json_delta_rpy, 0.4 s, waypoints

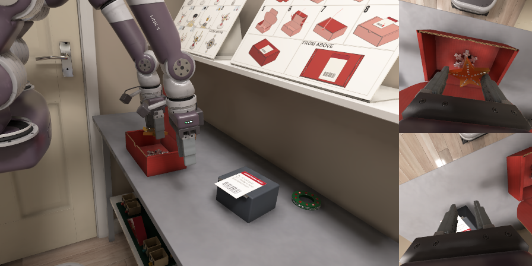R 436 -259 140, 14 -3 -99, 17 99 -1, 39. L 457 11 104, 12 1 -99, -1 100 1, 75. Base. Camera 138 -812 454, 48 80 -37, 87 -49 7

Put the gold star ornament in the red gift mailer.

{"right": {"position": {"x": 0.1, "y": -0.1, "z": -0.1}}, "left": {"position": {"x": 0.2, "y": 0.2, "z": -26.8}, "rotation": {"roll": -0.2, "pitch": 0.1, "yaw": 0.0}, "grip": 0.77}, "base": {"forward": 0.1, "left": 0.0, "turn_left": 0.0}}
